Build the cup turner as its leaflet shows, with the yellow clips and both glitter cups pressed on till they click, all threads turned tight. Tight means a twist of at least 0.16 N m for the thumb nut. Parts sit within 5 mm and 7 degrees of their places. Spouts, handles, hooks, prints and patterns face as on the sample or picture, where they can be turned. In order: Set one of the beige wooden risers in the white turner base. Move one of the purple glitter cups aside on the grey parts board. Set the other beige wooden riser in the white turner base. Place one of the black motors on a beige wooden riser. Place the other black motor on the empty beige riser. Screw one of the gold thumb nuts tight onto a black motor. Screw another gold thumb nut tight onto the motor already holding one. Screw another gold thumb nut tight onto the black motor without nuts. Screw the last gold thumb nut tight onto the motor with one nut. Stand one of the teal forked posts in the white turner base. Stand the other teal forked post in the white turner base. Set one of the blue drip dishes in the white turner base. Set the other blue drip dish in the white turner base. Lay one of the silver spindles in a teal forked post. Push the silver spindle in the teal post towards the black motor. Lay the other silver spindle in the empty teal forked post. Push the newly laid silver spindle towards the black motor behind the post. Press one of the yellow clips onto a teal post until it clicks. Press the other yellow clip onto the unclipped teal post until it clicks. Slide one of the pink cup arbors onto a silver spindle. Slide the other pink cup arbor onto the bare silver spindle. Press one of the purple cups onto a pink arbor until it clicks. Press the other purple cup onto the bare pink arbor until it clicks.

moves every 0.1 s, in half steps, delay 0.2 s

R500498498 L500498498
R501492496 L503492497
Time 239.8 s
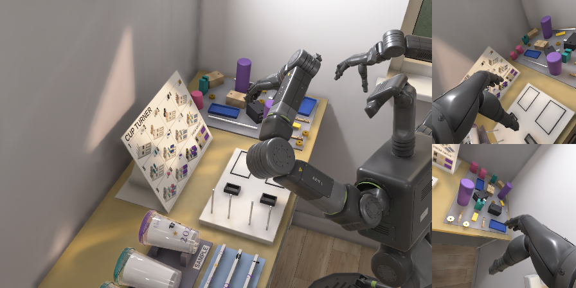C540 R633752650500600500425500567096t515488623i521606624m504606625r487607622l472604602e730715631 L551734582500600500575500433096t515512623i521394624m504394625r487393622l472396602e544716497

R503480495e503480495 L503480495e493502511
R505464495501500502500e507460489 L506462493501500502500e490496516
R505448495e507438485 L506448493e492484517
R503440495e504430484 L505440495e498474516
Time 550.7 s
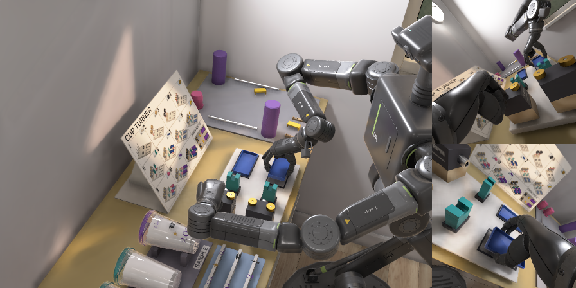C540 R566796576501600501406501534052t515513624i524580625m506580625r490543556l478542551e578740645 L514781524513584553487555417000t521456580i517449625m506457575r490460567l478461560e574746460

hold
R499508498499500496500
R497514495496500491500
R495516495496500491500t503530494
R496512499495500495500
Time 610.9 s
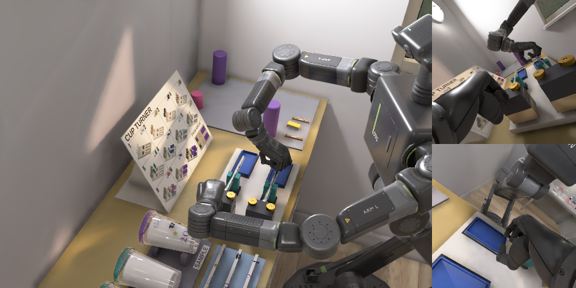C540 R562791575503600508596499473009t517530607i518564608m506543574r490540566l478539560e570728639 L514781524513584553487554417000t521456580i517449625m506457575r490460567l478461560e574746460

R501498506
R503498513
R504498517500500500500i498501500 Li499499500
Ri499500500
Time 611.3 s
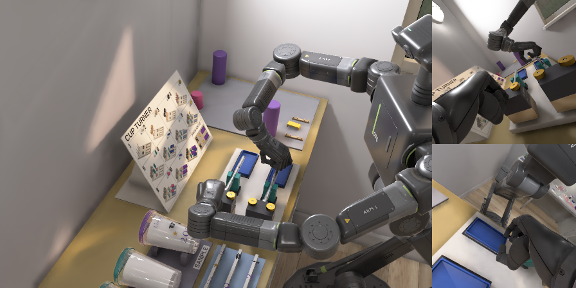C540 R562791575502600507596500471009t517530607i517565608m506543574r490540566l478539560e571727640 L514781524513584553487555417000t521456580i517448626m506457575r490460567l478461560e574745460

R503498507i500499499
R500488502 Li500500499
R500474502
R498462501
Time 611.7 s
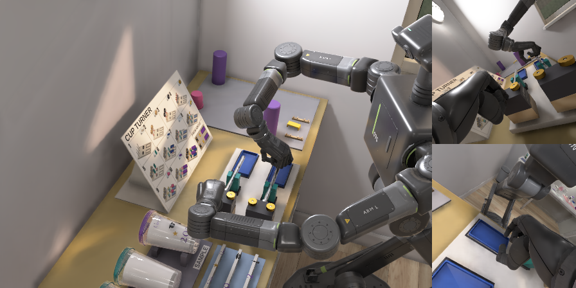C540 R563791577502600507596500472009t517530607i517565608m506543574r490540566l478539560e572727642 L514781524513584553487555417000t521456580i517448626m506457575r490460567l478461560e574746460

R500462502
R500472500 Li500500499
hold
hold
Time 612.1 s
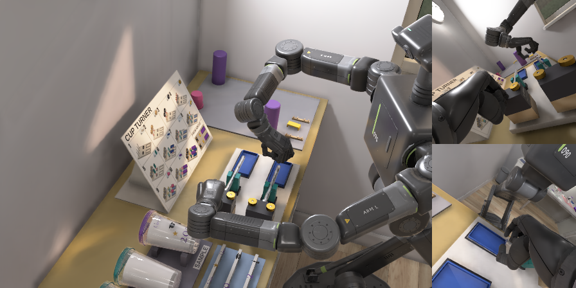C540 R563784577502600507596500471009t517530607i518564608m506543574r490540566l478539560e573725643 L514781524513584553487555417000t521456580i517449625m506457575r490460567l478461560e574745460

hold
Ri500500501 Li500500499
Rt501495506i499507509m499501507
Rt500482516i498520517m499507527
Rt502468517i504534515m499531546
Rt500465510i506532507m501553542 Li500500499
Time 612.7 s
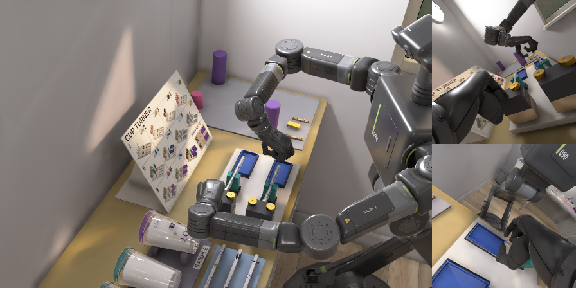C540 R563784577502600507596500471010t517529608i517566610m506543576r490540566l478539560e573724643 L514781524513584553487555417000t521456580i517449625m506457575r490460567l478461560e574745460

Rt498476502i503518500m501551524
Rt497488498i504507498m500533505
Rt497496499m500517500 Li500500499
Ri502502500
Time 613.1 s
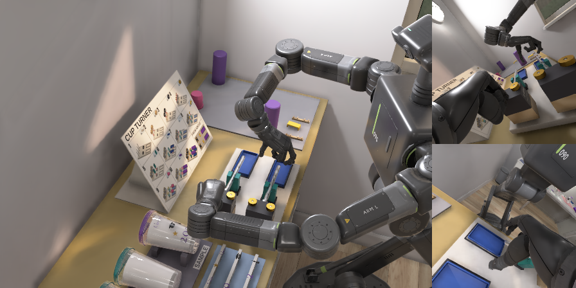C540 R563784577502600508596500471089t518492624i521604625m506589625r490540566l478539560e573724643 L514781524513584553487555417000t521456580i517449625m506457575r490460567l478461560e574745460

hold
hold
R513498513498502500500t500504501i500490501m500495500
R531500528t500509501i500485501m500489500
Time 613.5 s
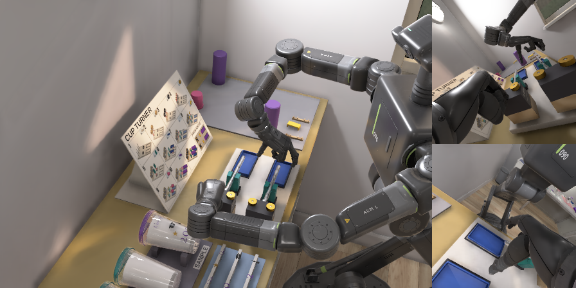C540 R563784577502600508596500471096t515488623i524607624m506606625r490540566l478539560e573724643 L514781524513584553487555417000t521456580i517449625m506457575r490460567l478461560e574745460

R556500550498504500500t500513501i500486501m500488500e548492560
R572502564498506501500t500513500i500489500m500488500e565488574
R583500575498506501500t500511500i500494500m500490500
R585502575498506500500t500505500i500496500m500495500
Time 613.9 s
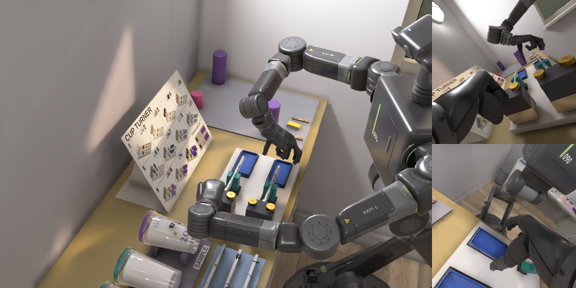C540 R568784582502600507595500470082t515497624i523592625m506596625r490540566l478539560e577724649 L514781524513584553487555417000t521456580i517449625m506457575r490460567l478461560e574745460

R582502579498506500500t500502500i500499500m500499500
R578502582498508500500t500507500i500496500m500498500r500500499l501500499 Li500500499
R564502589498508500500t500502500i500499500r500501500l501500500
R551502598496508499500t500506500i500497500m500496500r500500499l500500499
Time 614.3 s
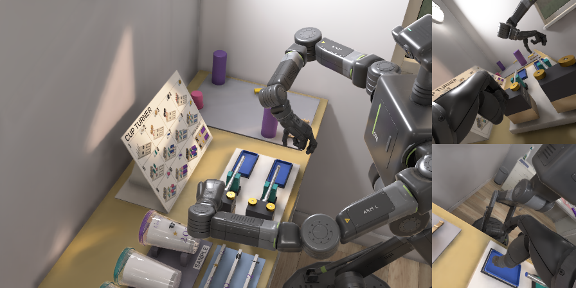C540 R584784596501600505594500466066t515506624i523586625m506588625r490540566l478539560e594722664 L514781524513584553487555417000t521456580i517449625m506457575r490460567l478461560e574745460

R529502605498506500500t500498500i500502500m500499500r500500501l500500501
R512500609498506500500
R493502611498506500500
R482502613498506500500
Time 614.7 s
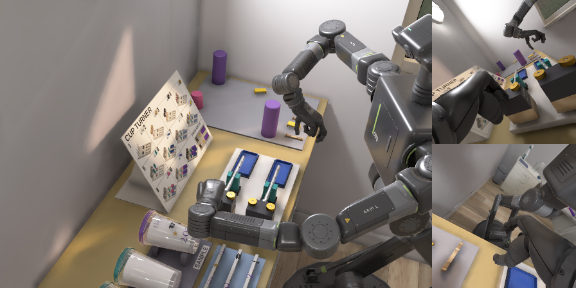C540 R595785615501600502592500462058t515511624i523584625m506585625r490540566l479539559e617719675 L514781525513584553487555417000t521456580i517450625m506457575r490460567l478461560e574745460

R478502612498506500500l500500499
R479504610500506500500 Li500499500
R481522598500506502500
R483540582
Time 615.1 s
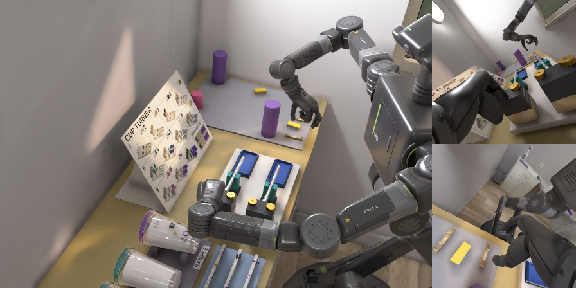C540 R593785636501600500591499458062t515508624i523586625m506586625r490540567l479539560e631717678 L514781525512584553487555417000t521456580i517450625m506457575r490460567l478461560e574745460

R488552553500502500500
R492550525
R495532503 Li499498500
hold
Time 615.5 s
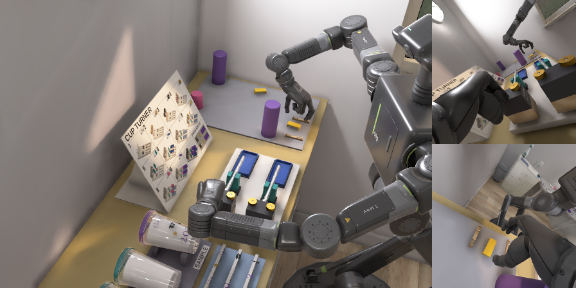C540 R590791653500600499589499455062t515508624i523586625m506586625r490540567l478539559e634716678 L514781525512584553487554417000t521456580i517450625m506457575r490460567l478461560e574745460

R499500498
hold
hold
hold
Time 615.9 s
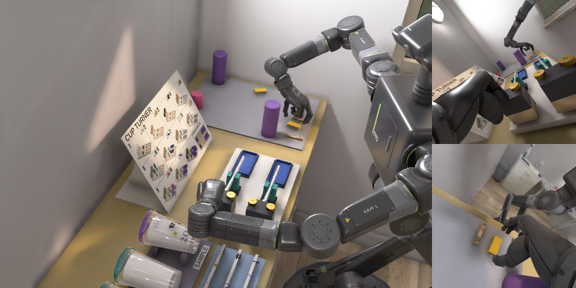C540 R590796654500600499589499455062t515508624i523586625m506586625r490540567l478539559e632717678 L514781524512584553487554417000t521456580i517450625m506457575r490460567l478461560e574745460

hold
R495498497
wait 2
R499498498
hold
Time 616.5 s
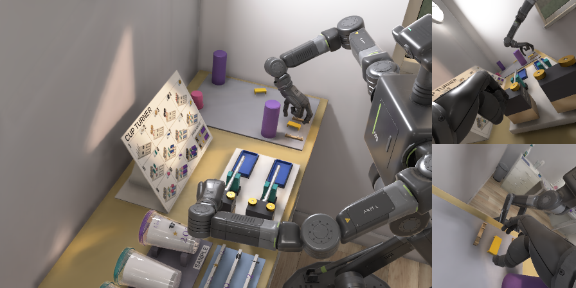C540 R590796654500600499589499455062t515508624i523586625m506586625r490540567l478539559e632717678 L514781524512584553487554417000t521456580i517450625m506457575r490460567l478461560e574745460

Li499498500
R499508498
R499524498502502500500
R499540498
R498544500
R496536499
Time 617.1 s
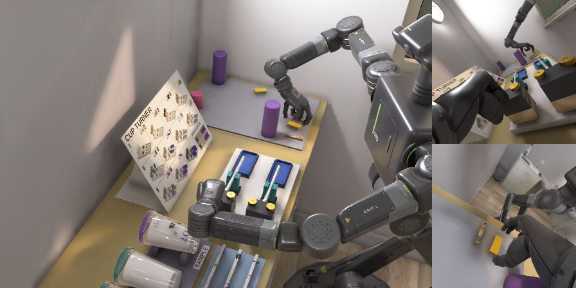C540 R590798653500600500589500454062t515508624i523586625m506586625r490540567l478539559e631717678 L514781524512584553487554417000t521456580i517449625m506457575r490460567l478461560e574745460

hold
hold
R499498498
Rt500505500i500494500m500494500
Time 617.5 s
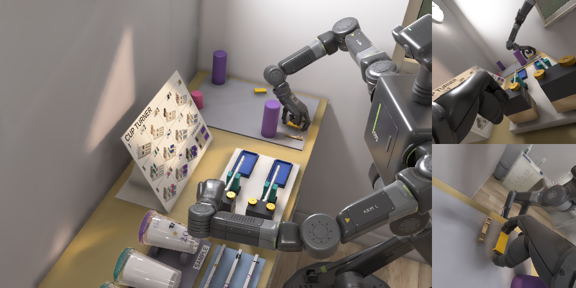C540 R590804653500600500589500454062t515508624i523586625m506586625r490540567l478539559e629719678 L514781524512584553487554417000t521456580i517449625m506457575r490460567l478461560e574745460

Rt500511500i500489500m500489500
Rt500512500i500488500m500488500
Rt500502500i500497500m500497500
Rt500511498i500496499m500496498r500500498
Rt502527493i499489498m500489496r500500497l501501498
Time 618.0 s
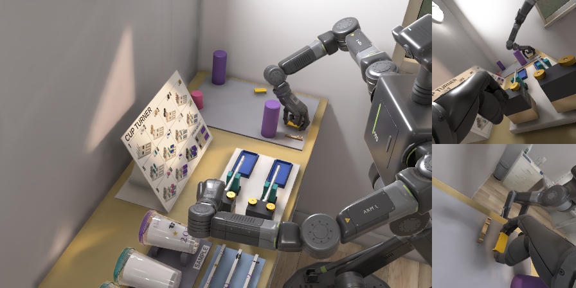C540 R590804653500600500589500454046t515516625i524577626m506577626r490540567l478539559e629719678 L514781524512584553487554417000t521456580i517449625m506457575r490460567l478461560e574745460

R498500500t504541486i498480495m500481493 Li499498500
Rr500500497l501501497
Rt504540486i498477495m499478493r500500497
Rl500500498
Rr500500497l500500498
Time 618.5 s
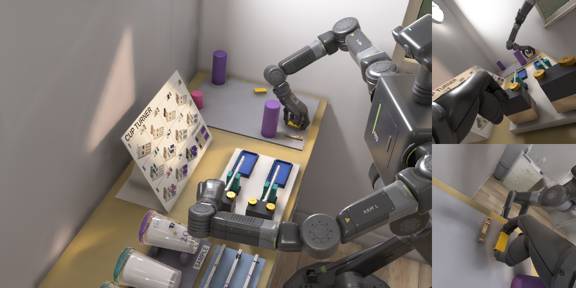C540 R590804654500600500589500454042t516519624i523577625m506577625r490540563l479540557e629719678 L514781524512584553487554417000t521456580i517449625m506457575r490460567l478461560e574745460

Rt503539486i498479495m500480494l500500498
Rt503536488i499481495m500481494r500501497l500501498
R499496498t502532490i499483496m500483495r500501497l500501498
R499476498t502531491m500484495l500501498
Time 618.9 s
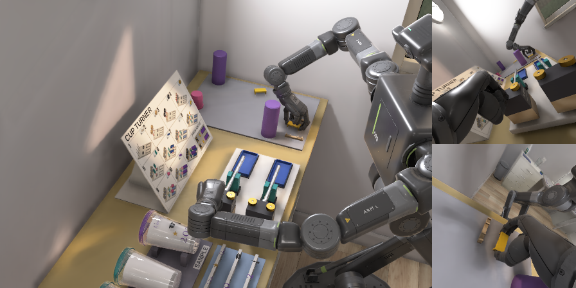C540 R590804654500600500589500454042t516518624i523576625m506576625r490540560l479540554e629719678 L514781524512584553487554417000t521456580i517449625m506457575r490460567l478461560e574745460

R497452493t502530492i498484497m500485496r500501498l500501498
R497424477i499485497 Li499497500
R500412455499498498500t502529492r500501499
R503418425r499501499
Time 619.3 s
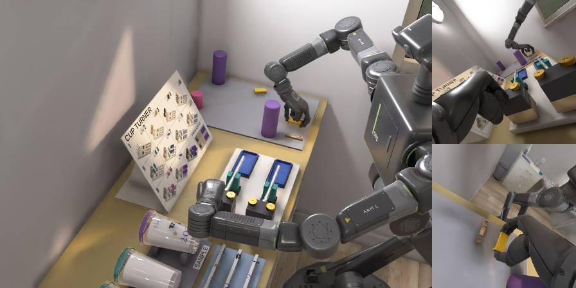C540 R590799653500600500589500454043t516518624i524576625m507576625r490541557l478542552e630718678 L514781524513584553487554417000t521456580i517449625m506457575r490460567l478461560e574745460

R504440402499498496500t502530492i498485497
R504462386499496496500t502531491i498484497m499484495r500502499
R503474380497496495500
R502480377497496495500t502532490i498483496m499483495e429510488
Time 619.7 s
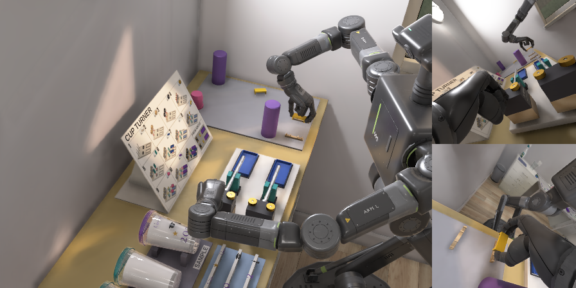C540 R591785639501600500590499455043t516518624i524576625m507576625r490542556l478542551e632716678 L515781524512584553487554417000t521456580i517449625m506457575r490460567l478461560e574745460

R500482377497496493500e416506483
R493480377 L503528503
R487480380497498495500t503533490 Li500498500
R476480382495498495500
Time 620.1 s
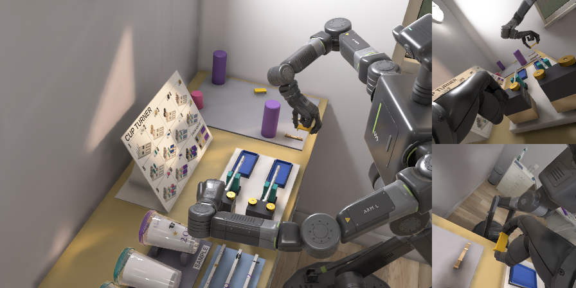C540 R592781615505600499591495458043t515518624i523576625m506576625r490543556l478542551e619718676 L515781524512584553487554417000t521456580i517449625m506457575r490460567l478461560e574745460

R467482386495496495500
R456482387497496495500
R448480389497496495500e391504421
R438480393497496495500e397496415 Li499499500
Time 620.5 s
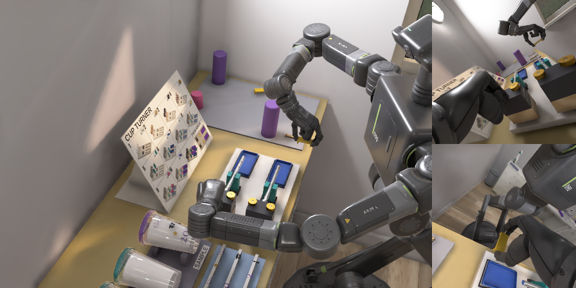C540 R587777593508600498591492460043t515518624i523576625m506576625r490543556l478542551e599721668 L514781524512584553487555417000t521456580i517449625m506457575r490460567l478461560e574746460

R431480398
R425482405497498497500
R421480408497498497500
R418480409497496495500
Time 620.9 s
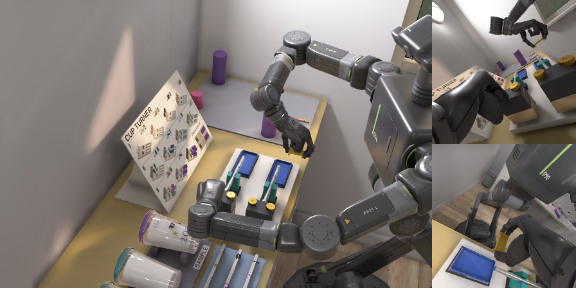C540 R576774573511599497592489463043t515518624i523576625m506576625r490543556l478542551e579721652 L514781524513584553487555417000t521456580i517449625m506457575r490460567l478461560e574746460

R422484412499496496500e443494399
R430502420499496498500
R441524435498498500500
R464544461498498500500 L503528503
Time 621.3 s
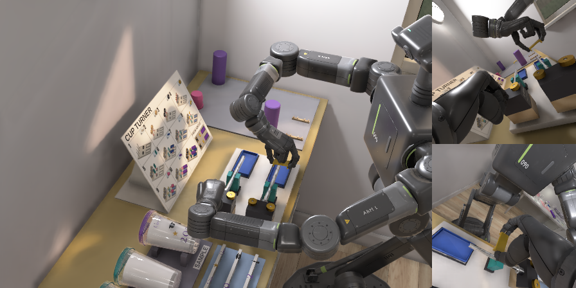C540 R561770555514599496592485465043t515518624i523576625m506576625r490543556l478542551e566721632 L514781524513584553487555417000t521456580i517449625m506457575r490460567l478461560e574746460

R481546483
R494534499 Li500500499
hold
hold
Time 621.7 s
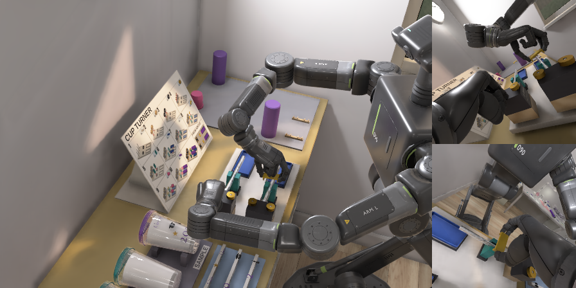C540 R555778548515599495593484466043t515518624i523576625m506576625r490543556l478542551e562725620 L514781524513584553487555417000t521456580i517448626m506457575r490460567l478461560e574746460

hold
Li500501499
Li500501499
Li500501499
R501500504 Li500501499
Li500501499
Li500501499
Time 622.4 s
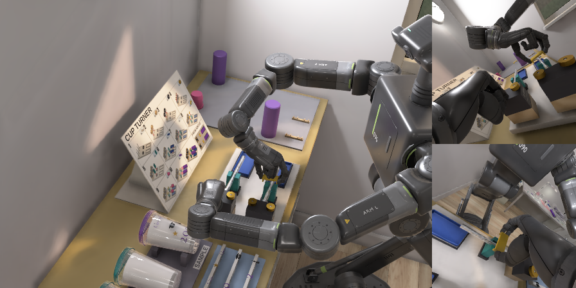C540 R555779548515599495593485466043t515518624i523576625m506576625r490543556l478542551e562726620 L514781524513584553487555417000t521456580i517449625m506457575r490460567l478461560e574746460

Li500501499
Li500501499
Li500501499
R498504500502500499500 Li500501499
R498508500502498499500 Li500501499
R498512500502498499500 Li500501499
R500512500502498499500 Li500501499
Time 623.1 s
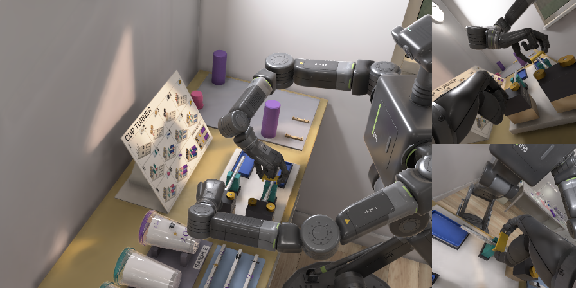C540 R555779548515599496593484466043t515518624i523576625m506576625r490543556l478542551e562726621 L514781524513584553487555417000t521456580i517449625m506457575r490460567l478461560e574746460

R500510500 Li500501499
R500508500 Li500501499
R498506501 Li500501499
R498506501 Li500501499
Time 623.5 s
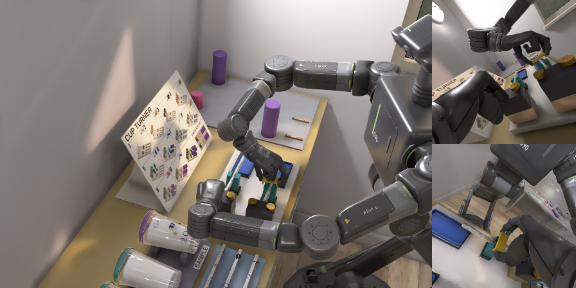C540 R555781548516599497593484467043t515518624i523576625m506576625r490543556l478542551e562727619 L514781524513584553487555417000t521456580i517449625m506457575r490460567l478461560e574746460

R500506500 Li500501499
R502506500 Li500501499
R504504499 Li500501499
R504504499501500502500 Li500501499
